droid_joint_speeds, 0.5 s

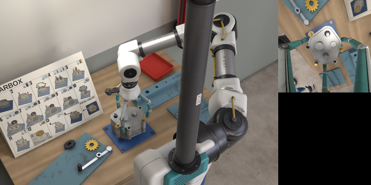R joints 111 41 -115 111 -82 73 -61, 445 -111 100, -1 0 -100, 59 -80 0, 132, tips 0 -72 200, 63 36 200, -63 37 200. Torso joints 325. Base. Camera -408 406 1342, 56 -37 -74, -54 -84 1

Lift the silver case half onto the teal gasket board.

[-0.03, -0.01, -0.01, 0.00, -0.04, -0.02, 0.03, 0.24, 0.000, 0.000, 0.000, 0.000, 0.000, 0.000, 0.000, 0.000, 0.000, 0.000, 0.000, 0.000, 0.000]
